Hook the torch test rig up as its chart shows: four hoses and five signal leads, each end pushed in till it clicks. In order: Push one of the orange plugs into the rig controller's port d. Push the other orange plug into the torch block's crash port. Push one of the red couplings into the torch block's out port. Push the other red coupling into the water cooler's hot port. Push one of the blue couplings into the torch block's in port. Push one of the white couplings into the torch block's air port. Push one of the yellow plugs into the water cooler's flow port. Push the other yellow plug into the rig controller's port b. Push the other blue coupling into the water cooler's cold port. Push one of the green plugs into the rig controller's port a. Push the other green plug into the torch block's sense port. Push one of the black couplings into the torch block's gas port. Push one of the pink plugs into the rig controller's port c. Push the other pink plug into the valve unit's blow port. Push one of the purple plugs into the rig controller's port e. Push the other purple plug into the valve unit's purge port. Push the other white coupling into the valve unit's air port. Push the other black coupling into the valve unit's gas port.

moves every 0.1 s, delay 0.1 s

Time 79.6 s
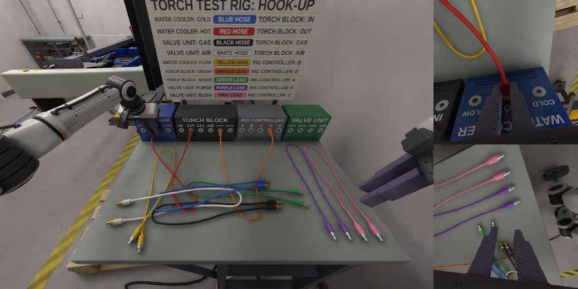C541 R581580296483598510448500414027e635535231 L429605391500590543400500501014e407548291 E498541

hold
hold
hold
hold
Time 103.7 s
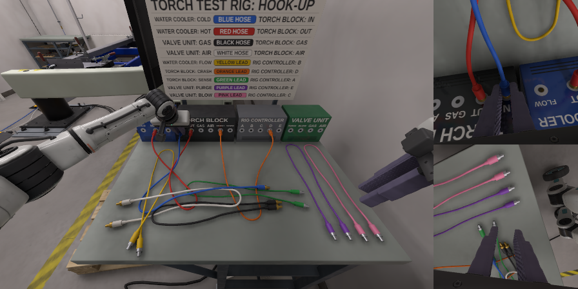C541 R581580296483598510448500414027e635535231 L458606391501581558400500501015e413555292 E498541

hold
hold
hold
hold
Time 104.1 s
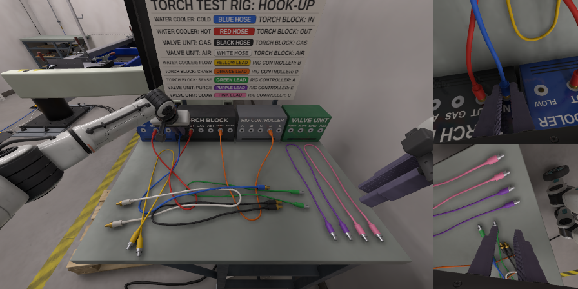C541 R581580296483598510448500414027e635535231 L458606391501581558400500501015e413555292 E498541

hold
hold
hold
hold
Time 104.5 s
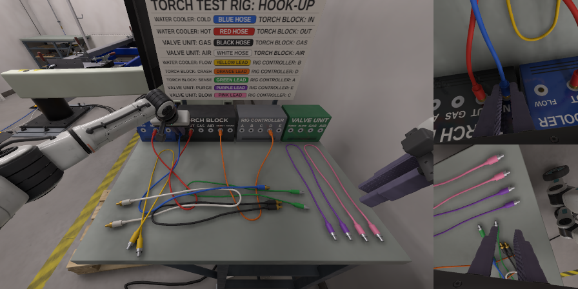C541 R581580296483598510448500414027e635535231 L458606391501581558400500501015e413555292 E498541

hold
hold
hold
hold
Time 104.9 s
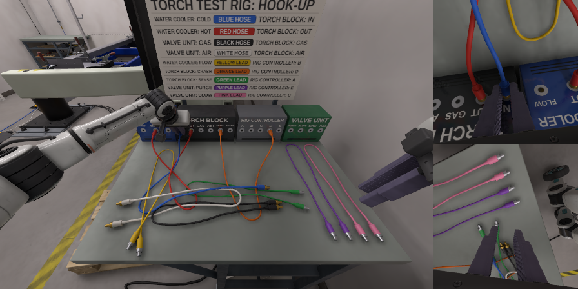C541 R581580296483598510448500414027e635535231 L458606391501581558400500501015e413555292 E498541

hold
hold
hold
hold
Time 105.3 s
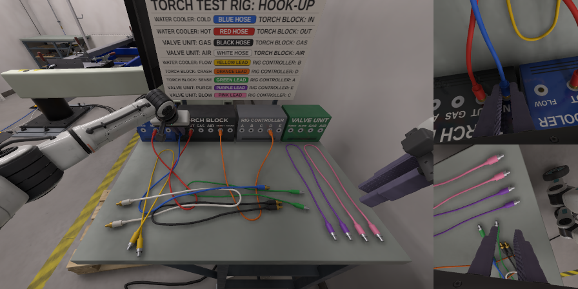C541 R581580296483598510448500414027e635535231 L458606391501581558400500501015e413555292 E498541

hold
hold
hold
hold
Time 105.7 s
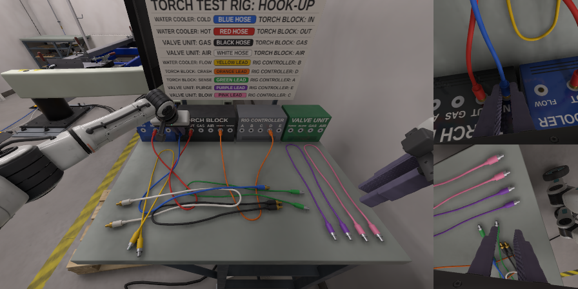C541 R581580296483598510448500414027e635535231 L458606391501581558400500501015e413555292 E498541

hold
hold
hold
hold
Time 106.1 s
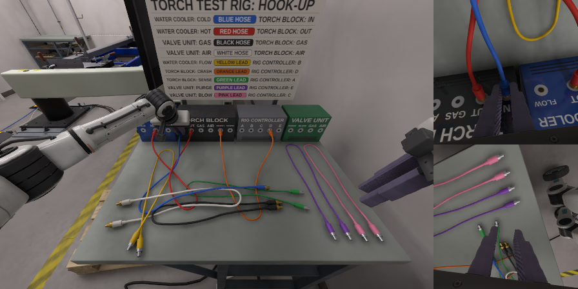C541 R581580296483598510448500414027e635535231 L458606391501581558400500501015e413555292 E498541

hold
hold
hold
hold
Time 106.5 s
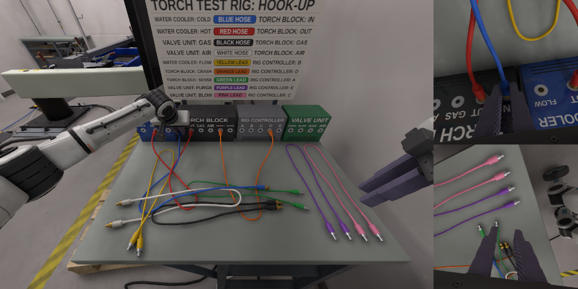C541 R581580296483598510448500414027e635535231 L458606391501581558400500501015e413555292 E498541

hold
hold
hold
hold
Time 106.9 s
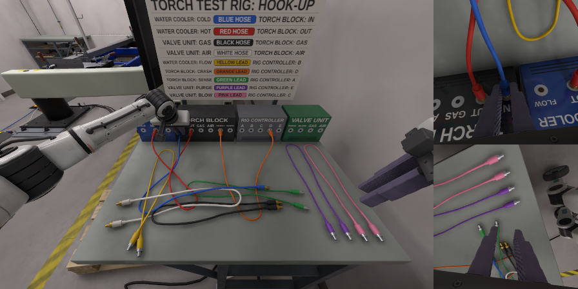C541 R581580296483598510448500414027e635535231 L458606391501581558400500501015e413555292 E498541

hold
hold
hold
hold
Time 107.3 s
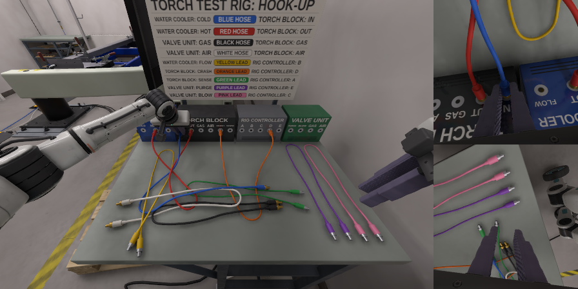C541 R581580296483598510448500414027e635535231 L458606391501581558400500501015e413555292 E498541

hold
hold
hold
hold
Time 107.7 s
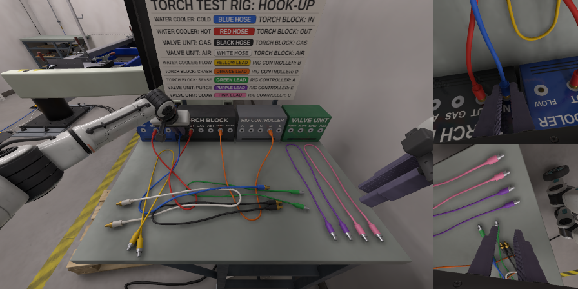C541 R581580296483598510448500414027e635535231 L458606391501581558400500501015e413555292 E498541

hold
hold
hold
L501501499499500500513
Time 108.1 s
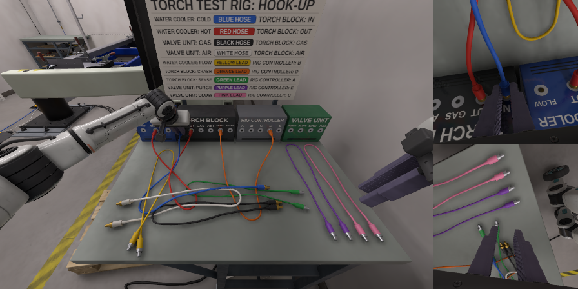C541 R581580296483598510448500414027e635535231 L458606391501581558400500501015e413555292 E498541

hold
hold
hold
hold
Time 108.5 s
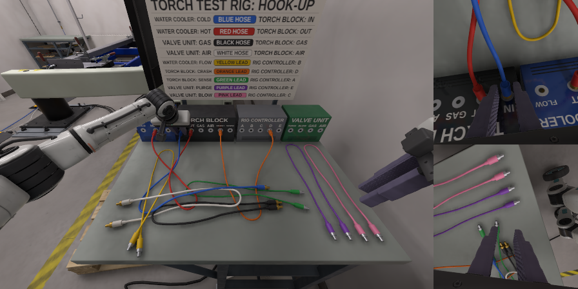C541 R581580296483598510448500414027e635535231 L458606391501582558400500501028e413555292 E498541

hold
L499492494
L499478484
L493473469500490500500
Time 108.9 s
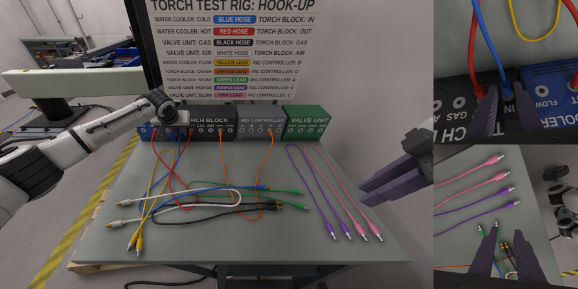C541 R581580296483598510448500414027e635535231 L458605390501582558400500501028e412554292 E498541

L484480454498474500500
L476491444496461499500e495496499
L471498440495453498500e502499501
L469502438495449498500e505500502
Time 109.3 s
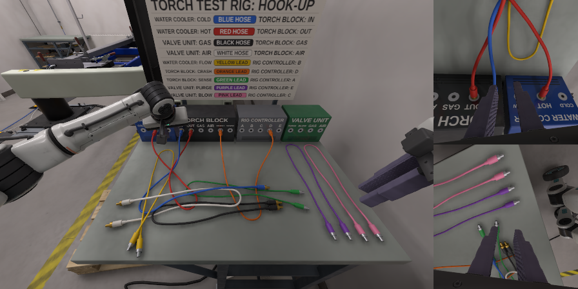C541 R581580296483598510448500414027e635535231 L452596372483583553405501468028e406552290 E498541

L469503437495448497500e500489502
L469504438496449497500e492479500
L468507438497452497500e485477496
L469514438497457497500e477480490
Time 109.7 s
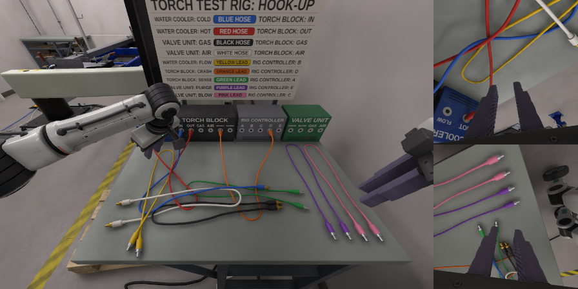C541 R581580296483598510448500414027e635535231 L439597346457587525452501412028e405548290 E498541

L470520440498463497500e470481484
L474522447499471498500e472484483
L480518459499479498500e477485485
L488512474498487498500e485490490
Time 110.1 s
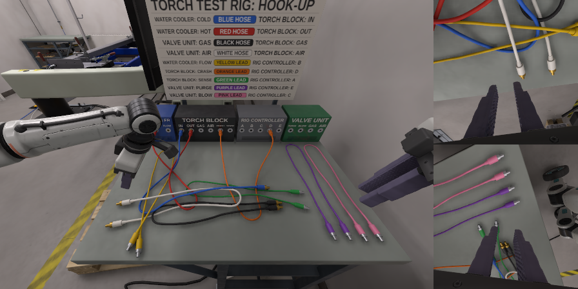C541 R581580296483598510448500414027e635535231 L425606319454589498507501400028e391539282 E498541

L495506489498494499500e494496496
L499502497499498500500e500498499
hold
hold
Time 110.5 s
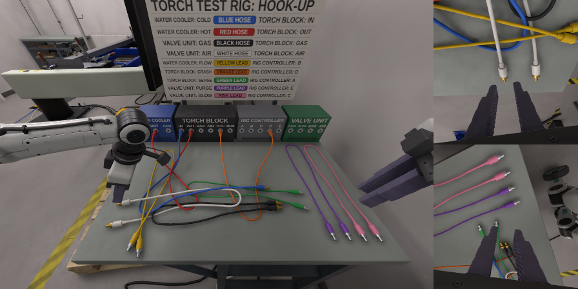C541 R581580296483598510448500414027e635535231 L423608314455589493516500401028e389537281 E498541

hold
hold
hold
hold
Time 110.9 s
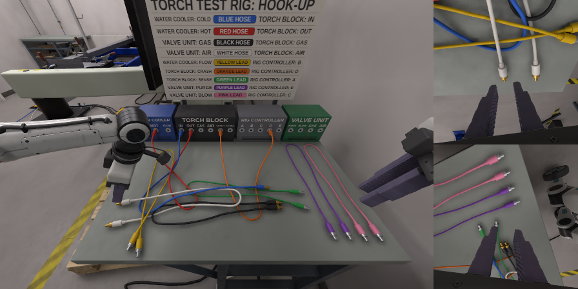C541 R581580296483598510448500414027e635535231 L423608314455589493516500401028e389537281 E498541

hold
hold
hold
hold
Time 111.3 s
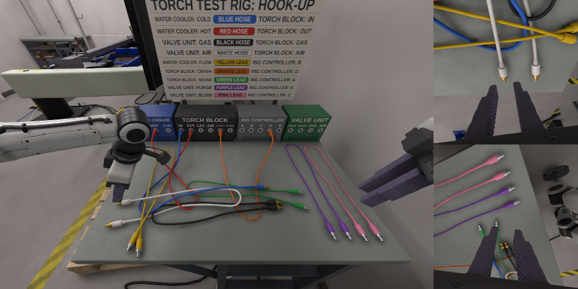C541 R581580296483598510448500414027e635535231 L423608314455589493516500401028e389537281 E498541

hold
hold
L499516501
L499530502
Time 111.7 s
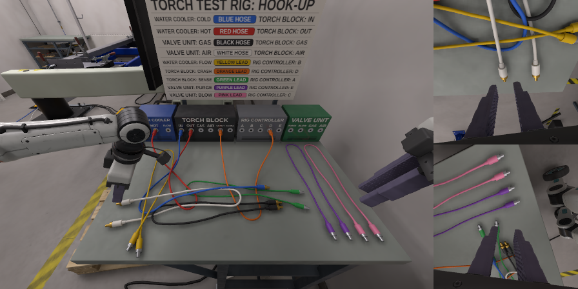C541 R581580296483598510448500414027e635535231 L423609314455589493516500401028e390539281 E498541

L499531501
L500521501501501500500
L500511500
hold
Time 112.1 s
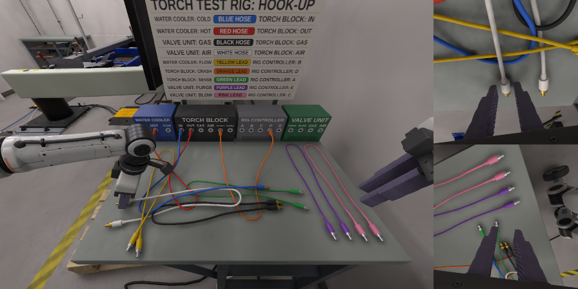C541 R581580296483598510448500414027e635535231 L423620315455589493515500401028e390543282 E498541

hold
L500500500500500499473
hold
hold
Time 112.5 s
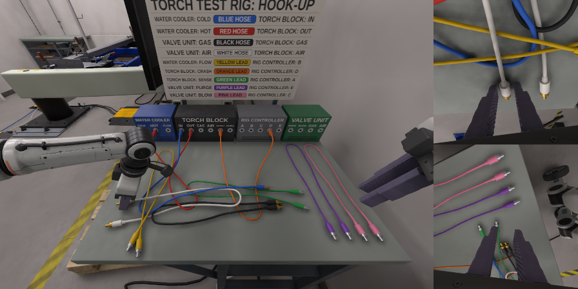C541 R581580296483598510448500414027e635535231 L423620315456589493515500401024e390543281 E498541

hold
hold
hold
hold
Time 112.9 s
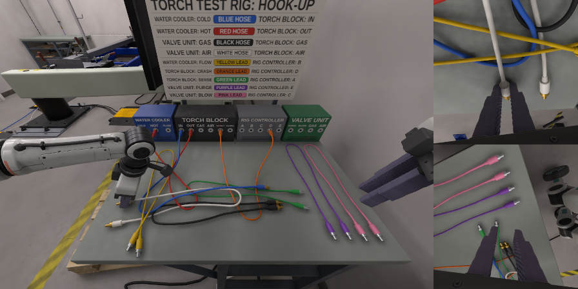C541 R581580296483598510448500414027e635535231 L423620315456589493515500401014e390543281 E498541

hold
hold
hold
hold
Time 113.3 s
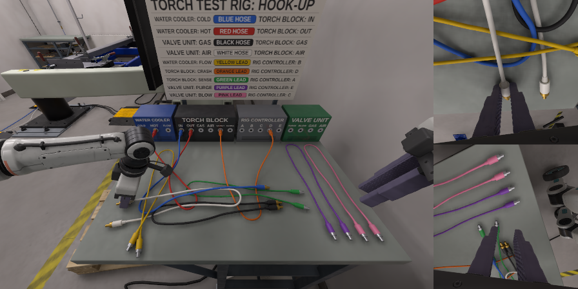C541 R581580296483598510448500414027e635535231 L423620315456589493515500401014e390543281 E498541

L501481501
L505463504500503501500e502479503
L521461517500514502500e518468513
L537468532500526503500e534472522
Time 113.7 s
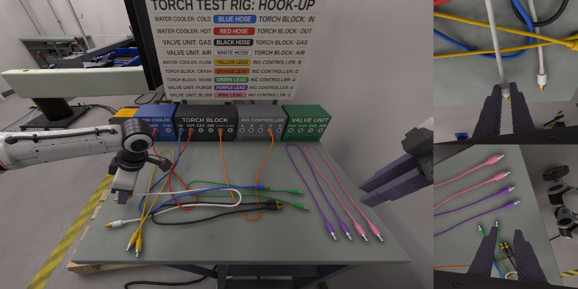C541 R581580296483598510448500414027e635535231 L424613315455589495513501401014e390539281 E498541

L547475541500532504500e540482523
L550481543501535503500e541486520
L551486544502536503500
L552488545503537502500
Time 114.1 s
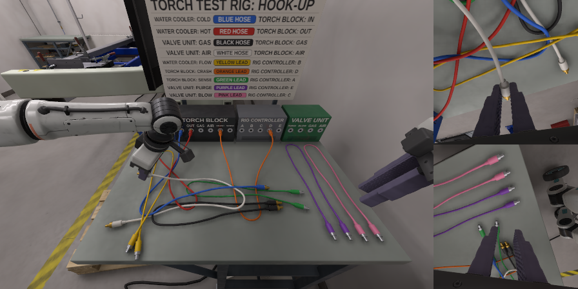C541 R581580296483598510448500414027e635535231 L442601331453587515469500405014e406530291 E498541

L553492545503537502500
L552495545503537502500
L553500546504538502500
L553503546504538501500
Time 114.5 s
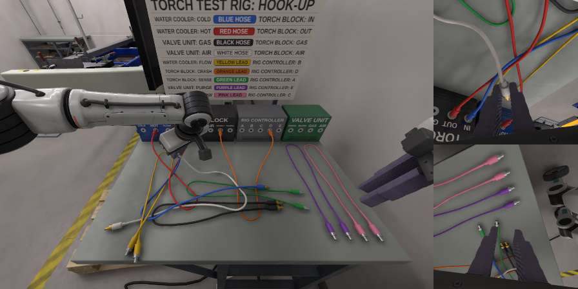C541 R581580296483598510448500414027e635535231 L465597350465584540424499435014e420528295 E498541

L551506546504537500500
L548507545504534500500
L534511543503526499500
L518514540503516499500e513514502
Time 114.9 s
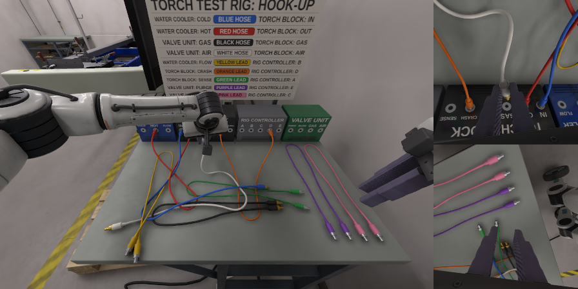C541 R581580296483598510448500414027e635535231 L489600372492582557401499488014e430534297 E498541

L507515534502509499500e512513501
L502513526501505499500e512512501
L499508515
hold
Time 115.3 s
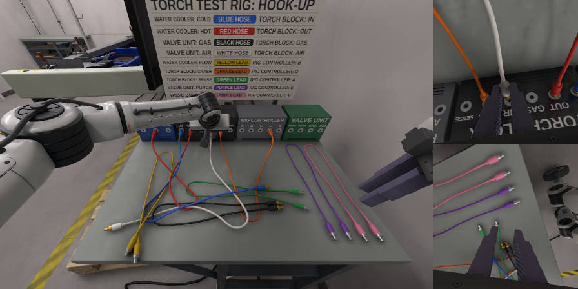C541 R581580296483598510448500414027e635535231 L492605385500581559400500500014e435538298 E498541

hold
L499501500
hold
hold
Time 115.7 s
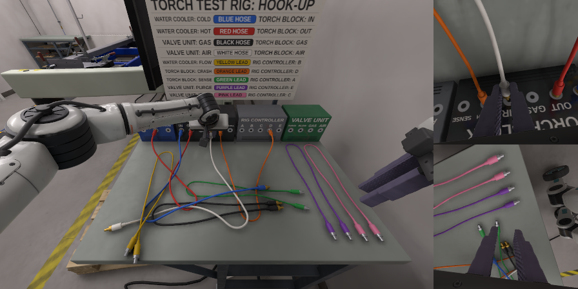C541 R581580296483598510448500414027e635535231 L492605386501581559400501500014e435538298 E498541

hold
hold
hold
hold
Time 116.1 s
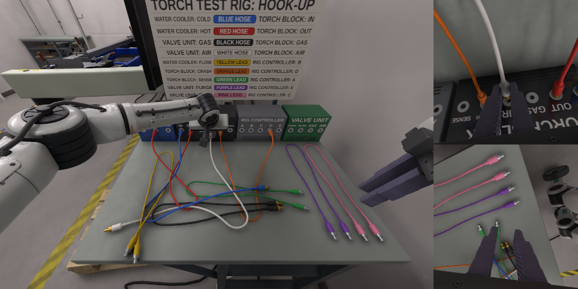C541 R581580296483598510448500414027e635535231 L492606386501581559400501500014e435539298 E498541

hold
hold
hold
hold
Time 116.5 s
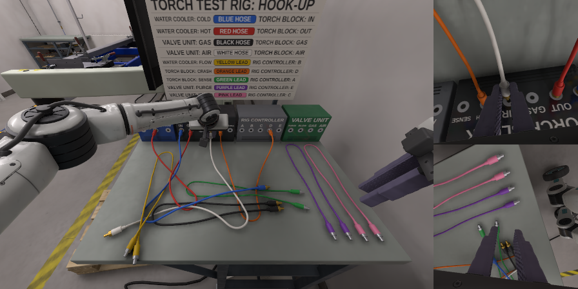C541 R581580296483598510448500414027e635535231 L492606386501581559400501500014e435539298 E498541

hold
hold
hold
hold
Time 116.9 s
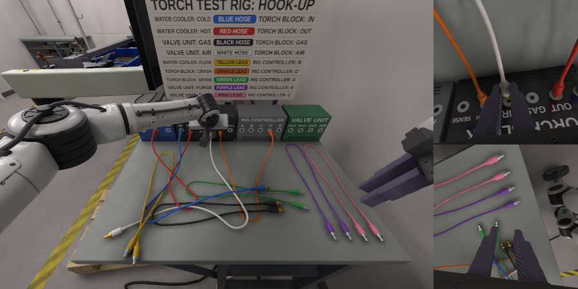C541 R581580296483598510448500414027e635535231 L492606386501581559400501500014e435539298 E498541

L499500502501501500500
L498501505
L499501505
L500500505
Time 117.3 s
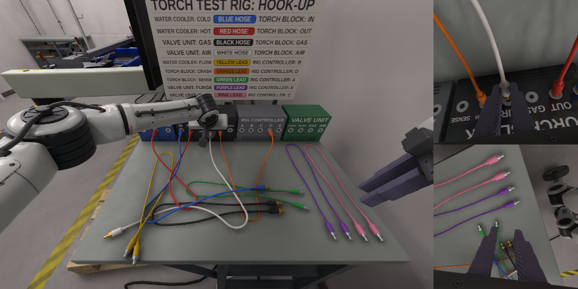C541 R581580296483598510448500414027e635535231 L491606387501580560400501501014e435539298 E498541

L501500505
L500500505
L500501506
L500501507
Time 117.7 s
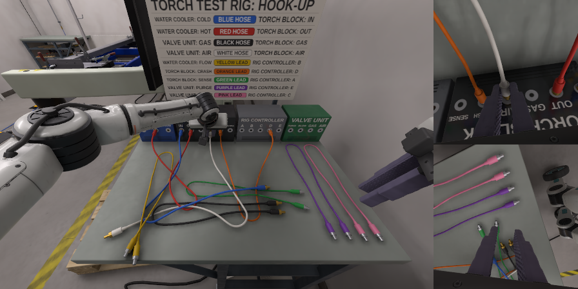C541 R581580296483598511448500414027e635535231 L491606389501580560400501501014e437540298 E498541

L500501508
L500501508
L500501508
L500501510
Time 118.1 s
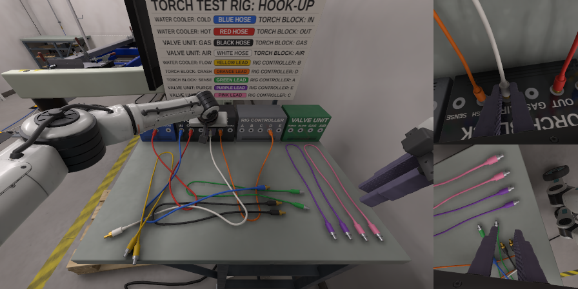C541 R581580296483598511448500414027e635535231 L491606391501581559400501501014e439540298 E498541

L500501512
L500501513
L500501512
L500501514
